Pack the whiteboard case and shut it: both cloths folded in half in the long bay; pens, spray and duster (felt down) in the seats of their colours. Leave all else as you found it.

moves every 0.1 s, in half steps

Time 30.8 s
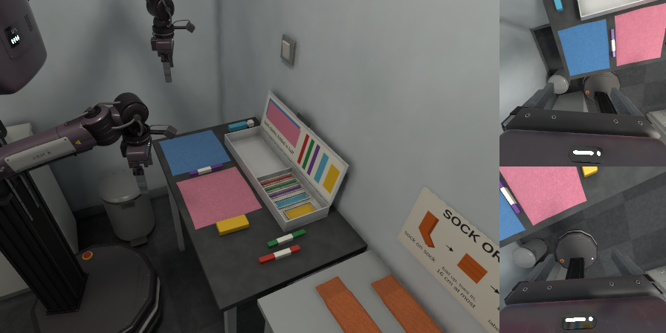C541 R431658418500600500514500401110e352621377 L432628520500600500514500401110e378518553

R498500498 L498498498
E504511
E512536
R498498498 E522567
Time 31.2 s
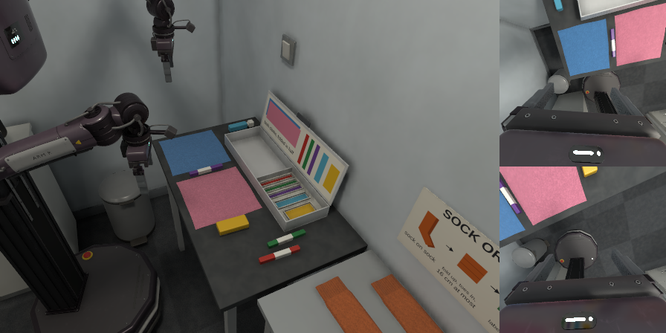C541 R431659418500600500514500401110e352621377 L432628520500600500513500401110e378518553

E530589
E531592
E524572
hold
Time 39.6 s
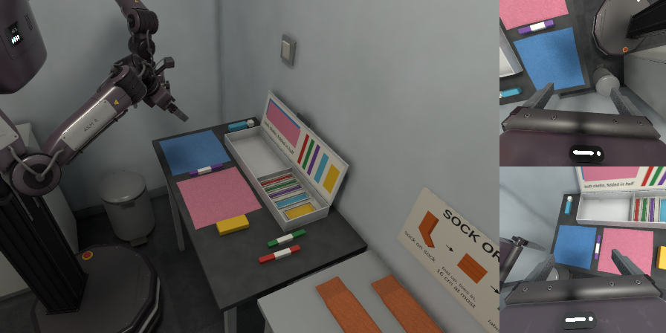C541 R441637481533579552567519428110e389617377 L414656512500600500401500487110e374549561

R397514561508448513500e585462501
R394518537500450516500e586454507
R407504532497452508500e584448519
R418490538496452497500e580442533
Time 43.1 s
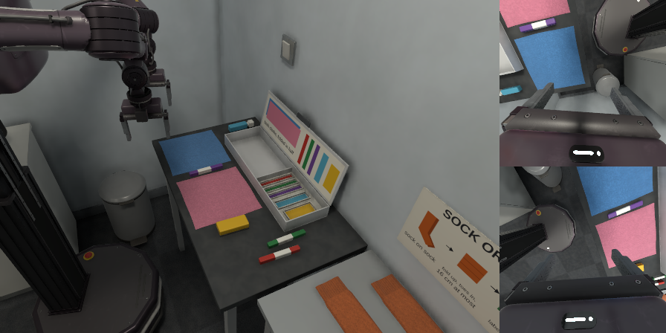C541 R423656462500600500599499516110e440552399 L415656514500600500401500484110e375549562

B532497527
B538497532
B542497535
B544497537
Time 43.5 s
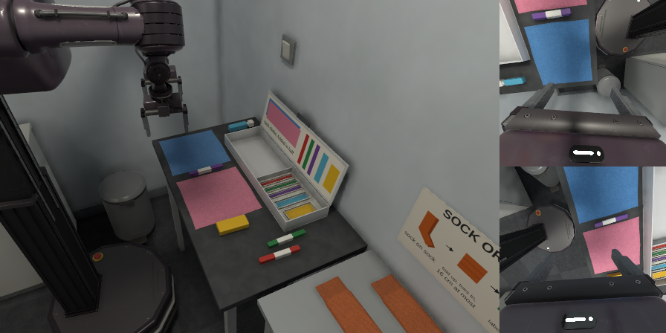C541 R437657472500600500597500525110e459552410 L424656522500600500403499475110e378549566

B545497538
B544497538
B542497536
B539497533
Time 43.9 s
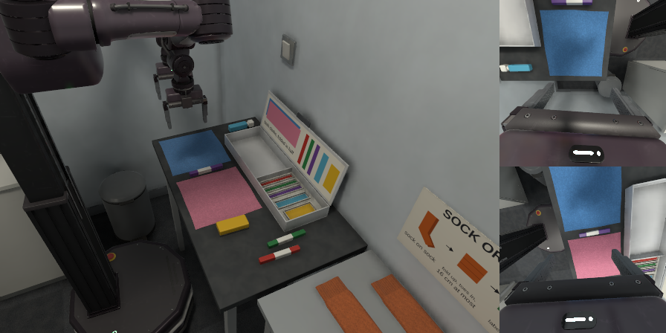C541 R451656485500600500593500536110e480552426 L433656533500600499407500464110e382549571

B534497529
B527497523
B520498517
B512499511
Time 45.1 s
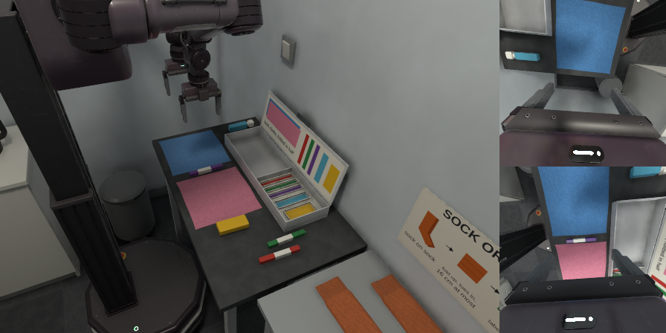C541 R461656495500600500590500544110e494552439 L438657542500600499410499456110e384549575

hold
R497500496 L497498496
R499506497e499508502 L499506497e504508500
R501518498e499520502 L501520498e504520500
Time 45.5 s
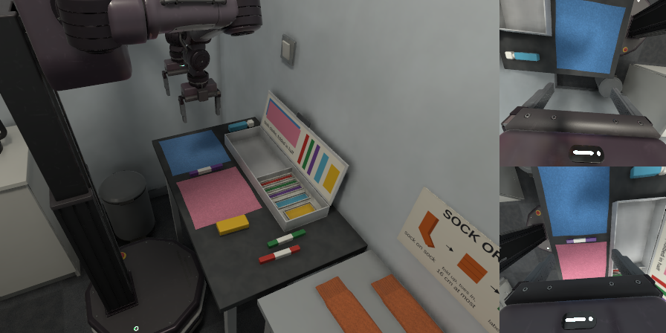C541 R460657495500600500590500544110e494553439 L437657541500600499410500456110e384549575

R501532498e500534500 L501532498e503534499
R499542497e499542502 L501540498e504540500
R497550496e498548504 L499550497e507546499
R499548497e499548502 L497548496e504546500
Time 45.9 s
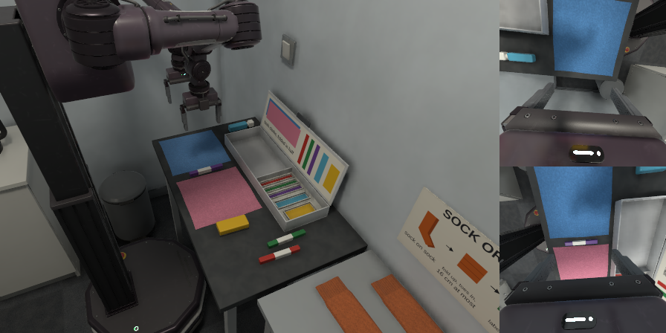C541 R460667495500600500590500544110e494562439 L438667542500600499410500456110e385558575

R499546497e499546502 L497544496e503546499
R499540497e500544500 L499538497e502544501
R499540497e500544500 L499540497e503544499
R500540496e499542502 L499540497e503542499
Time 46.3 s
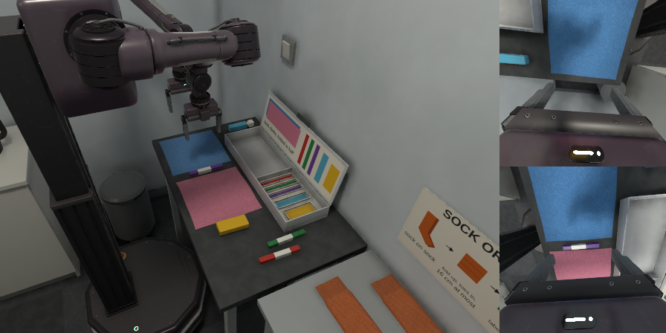C541 R460677495500600500590500544110e494572439 L438677541500600499410500456110e385568575

R499538497e499540502 L499538497e504540500
R499538497e499542502 L499538497e503540499
R499536497e499540502 L499536497e503540499
R499538497e499540502 L499538497e503540499
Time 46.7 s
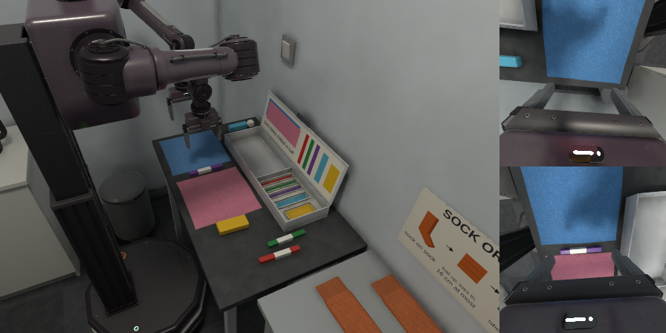C541 R461686495500600500590500544110e494581439 L438686541500600499410500456110e385577575

R499536497e499538502 L499536497e503538499
R499532497e499536502 L499530497e502536501
R499524497e500530500 L499522497e499534502
Re500520500 L499510497
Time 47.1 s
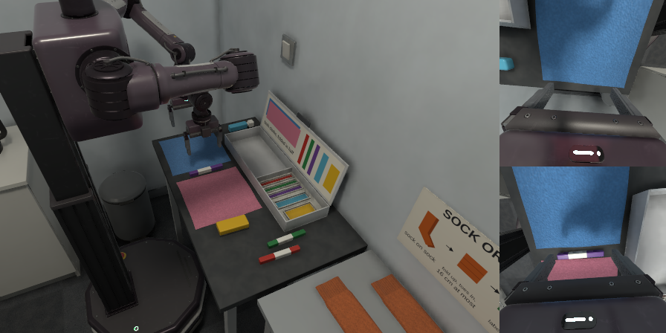C541 R461693495500600500590500544110e494589439 L438693541500600499410500456110e384585575

L499502497
R499500497
hold
hold
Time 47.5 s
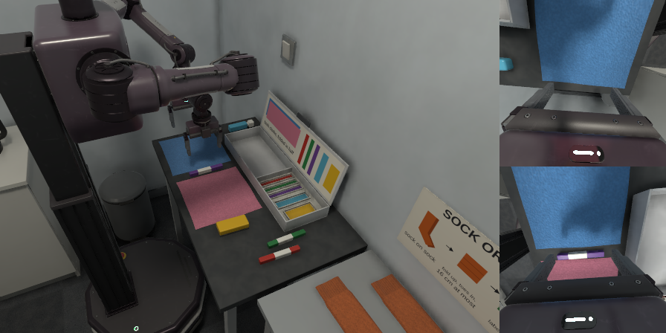C541 R460693495500600500590500544110e494589439 L438693541500600499410500456110e384585575

R493510501500502500460 L498510495500502500460
R486522506500502500460 L498522490500502500460
R485526508500502500460 L497526488500502500460
R485526508 L497526488
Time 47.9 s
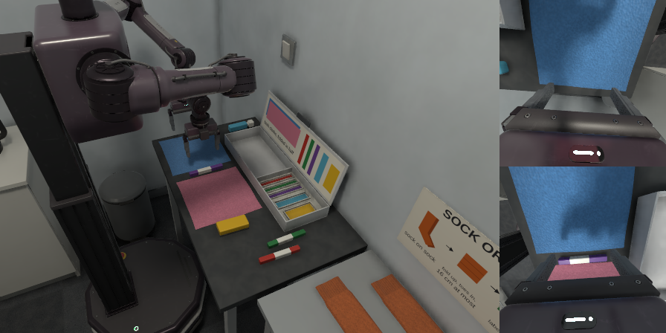C541 R458697496500600500590500543098e492592441 L437697540500600499409499458104e387587575

R485524508500502500460 L499526488503502499460
R483524507500502500460 L499526488503502499460
R488528506502502501467 L498528490500502500461
R492532503 L496532494
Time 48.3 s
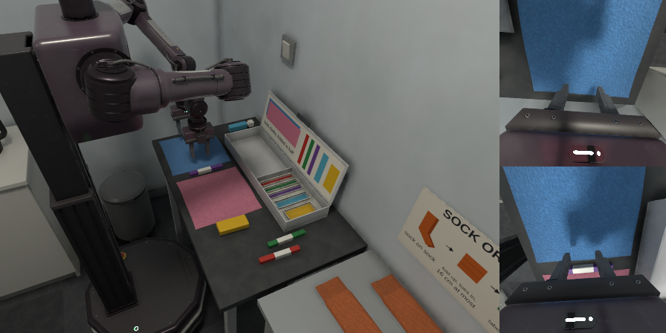C541 R455703499500600500591500541040e489597444 L437704538500600500409500459046e390590575

R496536500e488516512 L497532496
R498534499501500498500e488516512 L499528497
R498526499e491522505 L499522497e504520495
R499520497e495524497 L499518497e499520497
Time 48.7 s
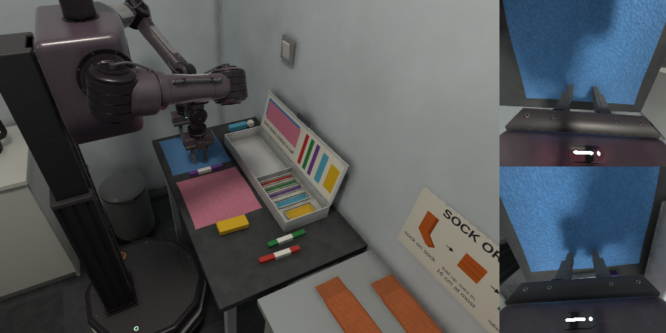C541 R455711499500600500591500541036e487601445 L437710538500600500409500459036e392594574

R500516496e495524496 L499516497
R500514496e495522496 L499514497
R499512497
hold
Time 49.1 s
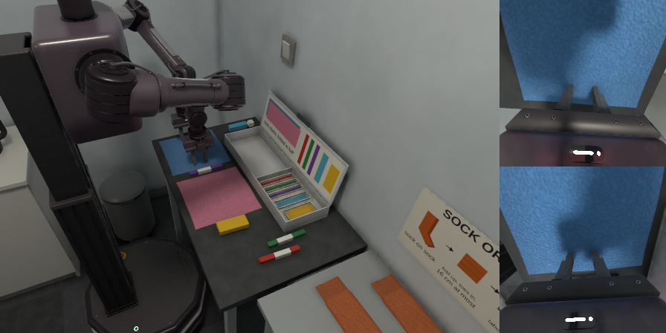C541 R455712499500600500591500541036e487604444 L437712538500600500409500459035e392595574

hold
R499512497500500500490 L499508497500500500490
R499510497500500500490 L499508497500500500490
R499510497500500500490 L499508497500500500490
hold
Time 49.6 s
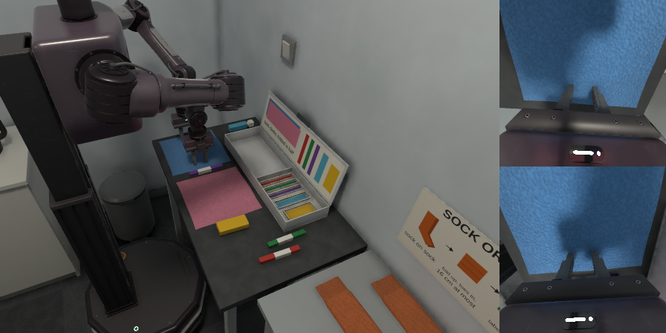C541 R455712499500600500591500541028e487604445 L437712538500600500409500459029e392595574

R499510497500500500490
R500510496500500500490 L500508500500500500490
R500510496500500500490 L500508500500500500490
R500510496500500500490 L498508499500500500490
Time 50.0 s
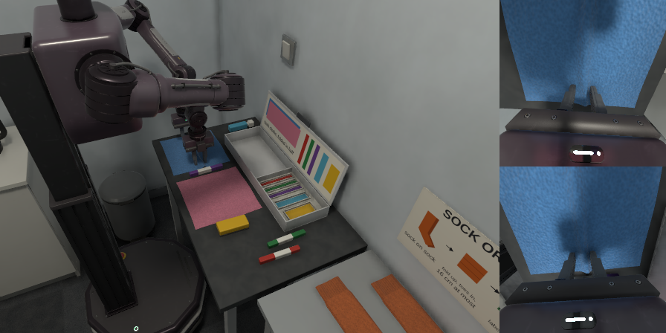C541 R455712499500600500591500541024e487604444 L437712538500600500409500459026e392595574

hold
R502510496500500500490 L498508499500500500490
R502510496500500500490 L498508499500500500491
R502510496500500500495 L498508499500500500495
R502510496500500500495 L498508499500500500495
R502508496500500500495 L498504499500500500495
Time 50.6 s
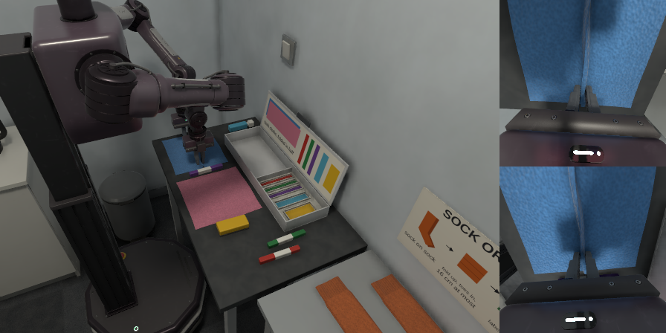C541 R455712499500600500591500541011e487605444 L437712538500600500409500459010e392595574

R502494496 L498492499
R500480496 L498478499
R499468497 L501468498
R497466496 L498468495
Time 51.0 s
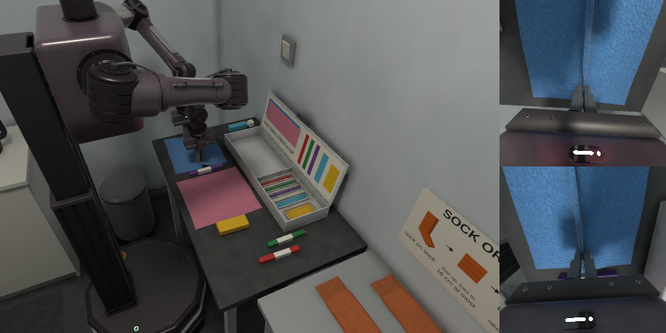C541 R455709499499600500591500541006e488603444 L437709538500600500409500459003e390594574

R497480496 L497478496
R499494497
hold
hold
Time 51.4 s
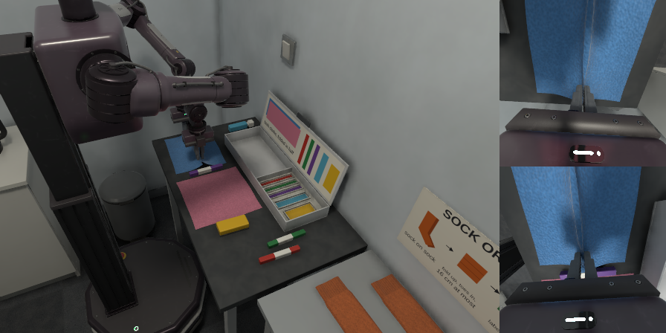C541 R455706499500600500591500541006e489601443 L437706538500600500409500459003e389593574

hold
hold
R499478497 L499478497
R499452497 L499454497
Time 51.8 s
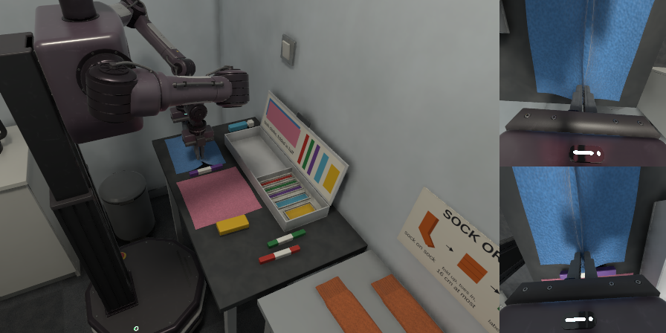C541 R455704499500600500591500541006e489600443 L437704538500600500409500459003e388592575

R499430497 L499432497
R499416497 L499416497
R503408495e514442494 L502406496
R509408491501500498500e512422494 L509408491e496466503
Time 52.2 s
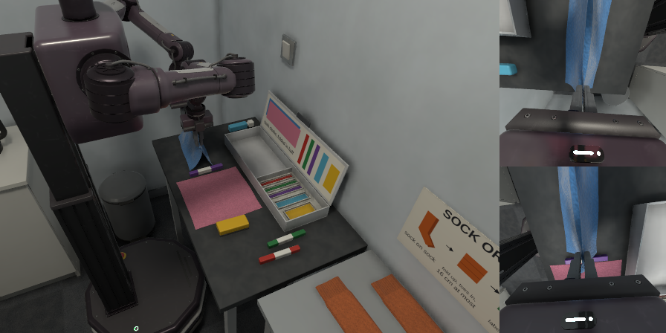C541 R455687499500600500591500541006e493590441 L437686538501600500409501459003e382586575

R533422478503500495500 L533422478504498497500
R558440466503500490500 L558438466506498492500
R579460456505498489500 L577458455505500489500
R588476451506498487500 L588474451506500487500
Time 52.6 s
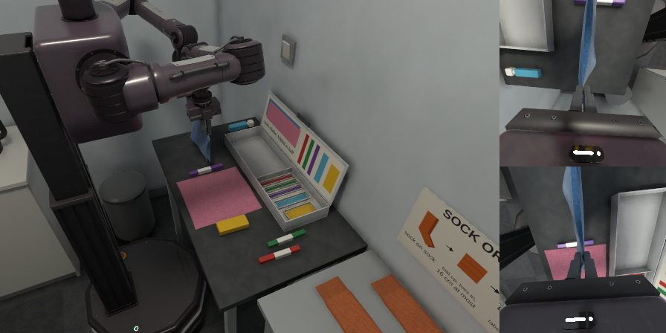C541 R467673493506600503591493542006e498578431 L449673531506600503409507458003e393581575

R592482451507498486500 L590482450507498486500e595486477
R591484457505498485500 L588484456507498486500e589472472
R592486471505500485500 L590486470507498486500e576474470
R594488485507500486500 L592488484507498486500e566488469
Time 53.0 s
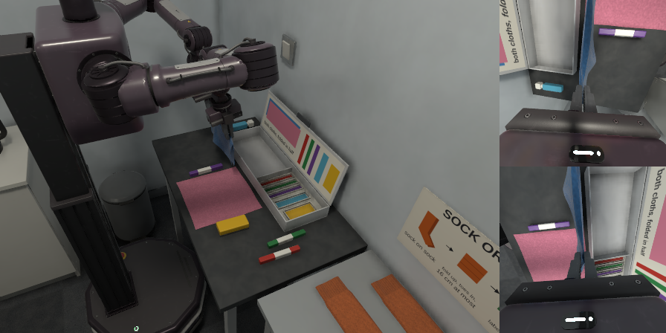C541 R488669484517598508589481542006e503574416 L470669523516598508411519458003e413576568

R595492501507500486500 L593494500505500485500e551496473
R592498511504500487500 L591498513507500486500
R589500523506500487500 L591498524507500486500
R589500527506500487500 L588500529506500487500
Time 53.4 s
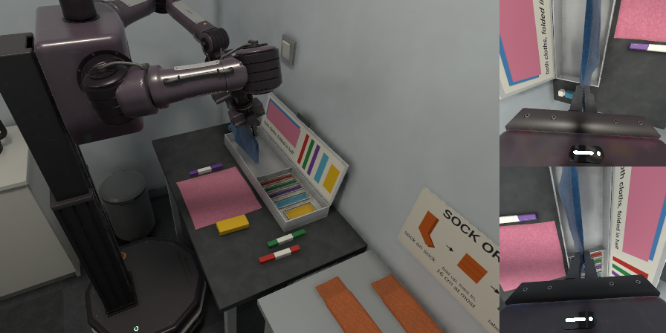C541 R509669487526596513586471541006e504573411 L491669525527596513414530459003e422576563

R586500528506500487500 L585500530506500487500
R585502527506500487500 L585502527506500487500
R579508525506498487500e498506519 L578508526506500487500
R569516522506500487500e497510521 L567518521505500489500
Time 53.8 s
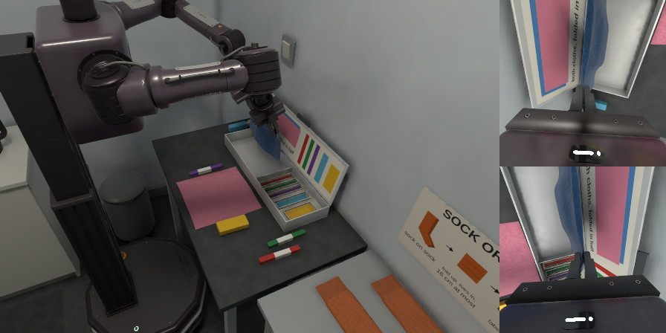C541 R528670493535592517583461540006e504575414 L510670531535592517417539460003e429578559

R544534514 L542536514503500493500
R518552504502500496500 L517550506
R498556499 L497558501
R487556496499500502500 L487558496
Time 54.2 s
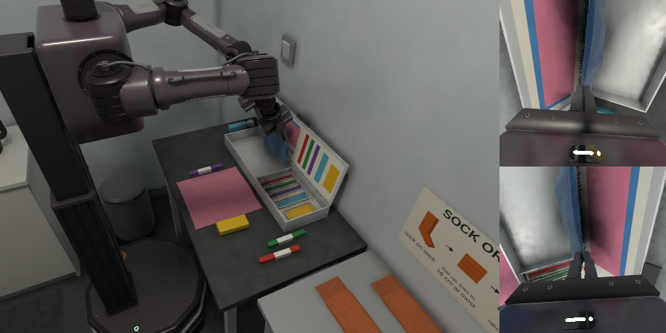C541 R535680495538591518582458539006e504581417 L516680534537591519418542461003e432584556

R473554487497500505500 L475554488496500503500
R462550482496500509500 L462550482494500508500
R457548479497500512500 L455548478495500511500
R455548478497500512500e497524507 L453548477494500513500
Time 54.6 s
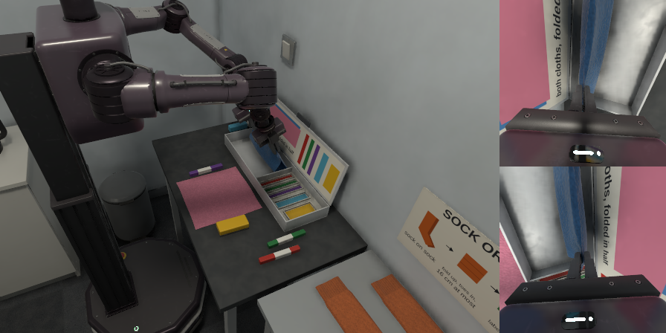C541 R528692492532593515584464540006e504588417 L509692530533593516416536459003e432591556

R456548477495500511500 L455548478494500513500
R456546477495500511500 L455548478495500511500
R455546478495500511500 L455546478495500511500
R455546478495500511500 L455544478495500511500
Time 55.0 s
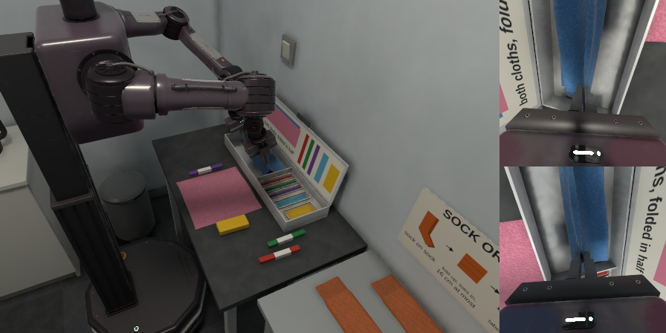C541 R518703487524596512587473541006e503593418 L499703526524596511413527458003e431596555

R460540481496500509500 L462538482496500509500e508518488
R469530485497500507500 L471530486497500507500
R485514490 L484514492
R495504496499500502500 L493504497
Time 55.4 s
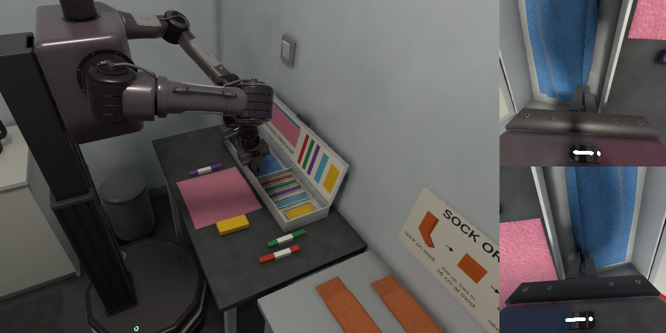C541 R512710484519598509588479542006e502597418 L493710523519598509412521457003e431599554

hold
hold
R498498499500500500511 L498500499500500500514
hold
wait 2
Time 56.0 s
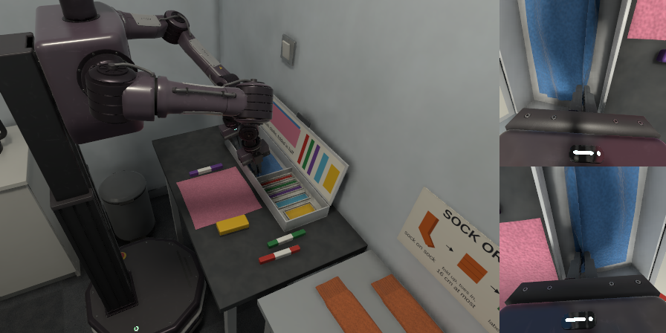C541 R512710484519598509588479542011e502597418 L493710522519598509412521457008e431599554

hold
hold
hold
hold
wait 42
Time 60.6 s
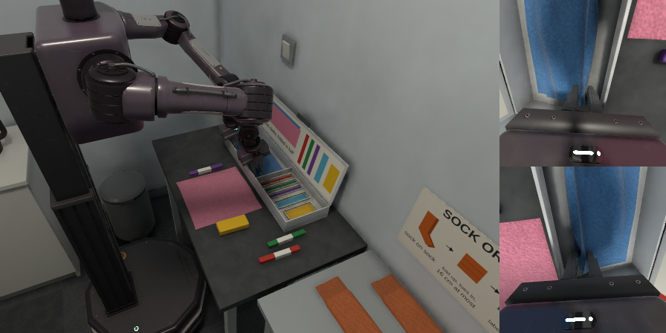C541 R512710484519598509588479542017e502597418 L493710523519598509412521457017e431599554

R497496496499500502500 L496496498501500503500
R490490493494500513500 L489488495495500515500
R484480492489500523500 L482478491488500525500
R483472494489500523500 L484470492489500523500
